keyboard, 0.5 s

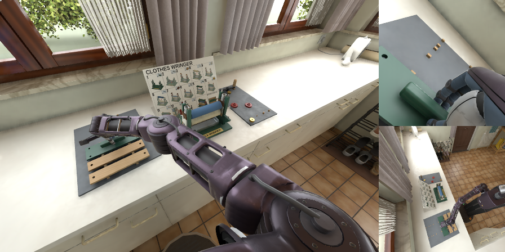R -366 517 403, 0 100 0, -54 0 84, 15, tips 13 24 104, 20 51 106, 6 51 106, -8 34 56, -18 33 50. Base. Head -28 46. Camera 558, 0 72 69, 100 0 0

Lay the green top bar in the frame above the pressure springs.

> x15 thumb 2 15 -5 index -1 -6 -3 middle -1 -6 -4 ring 0 0 -3 little 0 0 -1
